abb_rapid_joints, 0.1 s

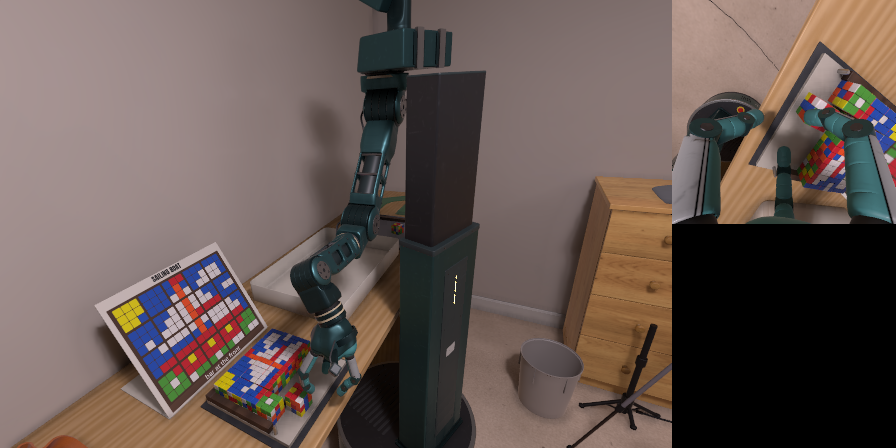R joints -113 32 63 30 -88 91, -141 456 863, 12 17 -98, 93 32 17, 55, tips 0 -36 152, 31 18 152, -31 18 153. Torso joints 747. Base. Camera -584 768 1443, 71 -60 -38, -66 -75 -7
MoveAbsJ [-112.6,32.2,63.2,29.9,-87.5,91.2], vmax, fine, tool0;
g_MoveTo 54.8;
Set_thumb [0.0,-35.9,152.0];
Set_index [30.8,17.8,152.3];
Set_middle [-30.8,17.8,152.6];
Set_torso [746.8];
Set_base [0.0,0.0,0.0];

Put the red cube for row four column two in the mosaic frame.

MoveAbsJ [-113.6,31.2,62.1,29.8,-85.3,91.1], vmax, fine, tool0;
g_MoveTo 55.0;
Set_thumb [0.0,-36.1,152.0];
Set_index [30.9,18.2,152.3];
Set_middle [-31.2,17.6,152.5];
